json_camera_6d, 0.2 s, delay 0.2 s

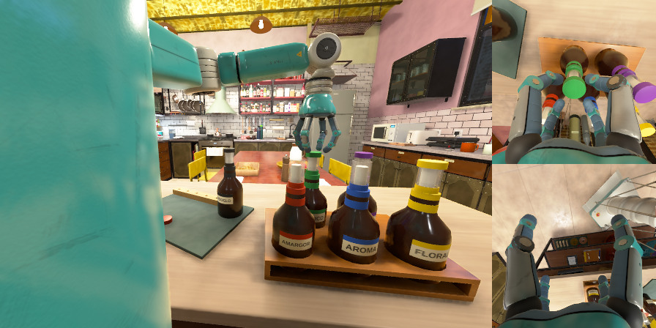R 350 36 -227, 0 98 20, -51 -17 84, 126, tips 0 -73 123, 72 0 123, 0 72 123, -72 0 123. L 176 -44 426, 0 98 20, 73 -14 67, 48, tips 0 31 123, 30 0 123, 0 -30 123, -30 0 123. Base. Head 59 12. Camera 294, 0 -98 -20
{"right": {"position": [0.350, 0.036, -0.227], "rotation": [-0.857, 0.104, -0.504, -0.515, -0.174, 0.840], "gripper": 0.126, "thumb": [0.000, -0.073, 0.123], "index": [0.072, 0.000, 0.123], "middle": [0.000, 0.072, 0.123], "ring": [-0.072, 0.000, 0.123]}, "left": {"position": [0.176, -0.044, 0.426], "rotation": [-0.684, -0.143, 0.715, 0.729, -0.138, 0.670], "gripper": 0.048, "thumb": [0.000, 0.031, 0.123], "index": [0.030, 0.000, 0.123], "middle": [0.000, -0.030, 0.123], "ring": [-0.030, 0.000, 0.123]}, "base": [0.000, 0.000, 0.000], "head": [1.028, 0.202]}

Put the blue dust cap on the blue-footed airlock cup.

{"right": {"position": [0.350, 0.037, -0.227], "rotation": [-0.857, 0.104, -0.504, -0.515, -0.174, 0.840], "gripper": 0.126, "thumb": [0.000, -0.073, 0.123], "index": [0.072, 0.000, 0.123], "middle": [0.000, 0.072, 0.123], "ring": [-0.072, 0.000, 0.123]}, "left": {"position": [0.113, -0.082, 0.441], "rotation": [-0.684, -0.143, 0.715, 0.729, -0.138, 0.670], "gripper": 0.051, "thumb": [0.000, 0.032, 0.123], "index": [0.032, 0.000, 0.123], "middle": [0.000, -0.032, 0.123], "ring": [-0.032, 0.000, 0.123]}, "base": [0.000, 0.000, 0.000], "head": [1.028, 0.202]}
